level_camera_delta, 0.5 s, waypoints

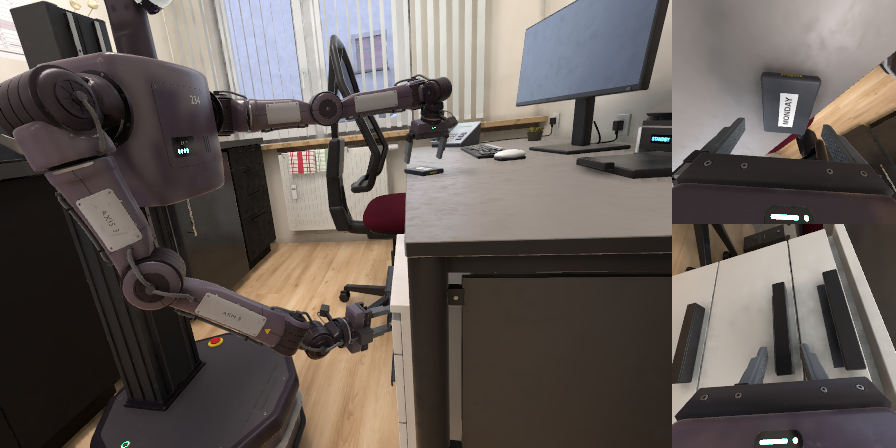R 87 478 732, 87 13 47, 17 -99 -4, 46. L 277 113 1078, -12 93 36, -95 0 -31, 110. Camera 609, -3 28 96, 99 10 0

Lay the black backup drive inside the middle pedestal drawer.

R501500500500500500466 L500500500
